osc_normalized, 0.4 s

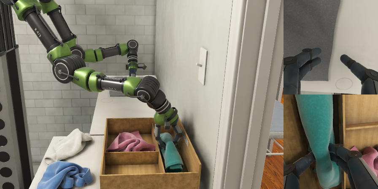R 656 -502 62, 0 0 -100, -100 0 0, 13, tips 0 -30 145, 12 -1 146, -12 0 147. L 561 236 72, 0 0 -100, 0 -100 0, 38, tips 0 29 145, 12 -27 146, -12 -27 146. Base. Camera 494 -1484 602, 7 94 -32, 100 -7 1

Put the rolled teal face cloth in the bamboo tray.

[0.005, -0.001, -0.043, 0.000, 0.000, 0.000, 1.00, 0.000, 0.000, 0.000, 0.000, 0.000, 0.000, 0.000, 0.000, 0.000, 0.000, 0.000, 0.000, 0.000, 0.000, 0.000, 0.39, 0.000, 0.000, 0.000, 0.000, 0.000, 0.000, 0.000, 0.000, 0.000, 0.000, 0.000, 0.000]
